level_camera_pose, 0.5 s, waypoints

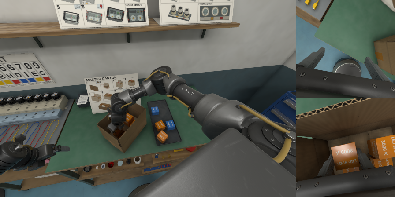R -213 653 370, -29 94 19, 55 0 84, 57. L -447 553 167, -6 94 32, 88 -10 46, 110. Base. Head -29 45. Camera 755, 0 71 70, 100 0 0
R447663342471594519555500584057 L388638292494594532588490546110 B500500500 E500500

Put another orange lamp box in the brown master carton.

R447666342471594519555500584048 L388638292494595532588490546110
